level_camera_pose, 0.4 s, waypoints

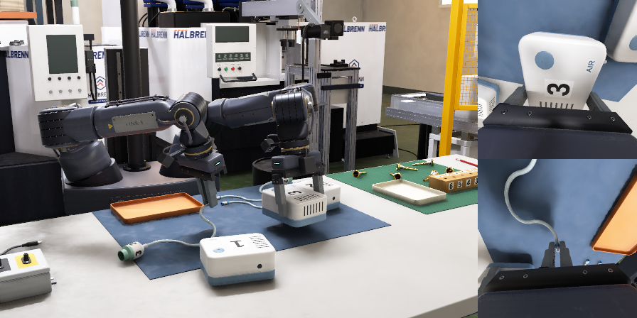R -69 401 1236, 18 97 18, -71 0 71, 9. L 140 404 1198, 12 98 -17, 81 1 59, 100. Camera 466, 0 24 97, 100 0 0
R483600559518597518429500571009 L535601549512598483581501559100

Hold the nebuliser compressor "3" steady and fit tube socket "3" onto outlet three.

R489598564529596506474502597000 L535601549512598484581500558090
